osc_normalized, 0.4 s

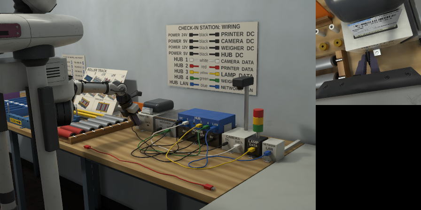R 873 297 44, 49 1 -87, -2 -100 -2, 12. Base. Camera -360 -1030 523, 71 67 -21, 68 -73 -4

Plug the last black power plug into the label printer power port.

[0.067, 0.003, -0.006, 0.000, 0.000, 0.000, 1.00, 0.000, 0.000, 0.000]
